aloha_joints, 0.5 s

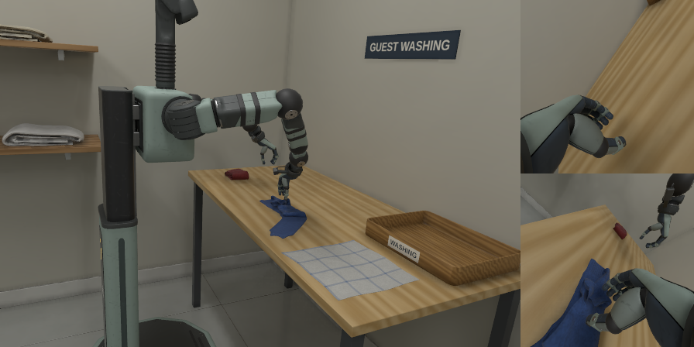R joints 106 18 37 89 3 -18 -86, 511 -33 70, 0 0 -100, 19 98 0, 44, tips 13 10 105, 18 68 105, 3 66 105, -11 68 103. L joints 86 54 90 90 52 18 -69, 594 274 127, 1 0 -100, -99 15 -1, 33, tips 13 -17 104, 18 -62 105, 3 -62 105, -11 -62 102. Torso joints 760. Base. Camera -234 -1327 548, 43 87 -26, 90 -43 6
[1.501, 0.936, 1.569, 1.571, 0.907, 0.322, -1.201, 0.41, 0.013, -0.017, 0.104, 0.018, -0.062, 0.105, 0.003, -0.062, 0.105, -0.011, -0.062, 0.102, 1.856, 0.310, 0.645, 1.547, 0.059, -0.317, -1.508, 0.55, 0.013, 0.010, 0.105, 0.018, 0.068, 0.105, 0.003, 0.066, 0.105, -0.011, 0.068, 0.103, 0.760, 0.000, 0.000, 0.000]

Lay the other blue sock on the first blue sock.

[1.502, 0.935, 1.569, 1.569, 0.908, 0.320, -1.201, 0.41, 0.013, -0.016, 0.104, 0.018, -0.063, 0.105, 0.004, -0.063, 0.105, -0.010, -0.062, 0.102, 2.016, 0.673, 0.479, 1.942, 0.070, 0.002, -1.454, 0.59, 0.013, 0.009, 0.105, 0.018, 0.069, 0.105, 0.004, 0.069, 0.105, -0.010, 0.070, 0.102, 0.759, 0.000, 0.000, 0.000]
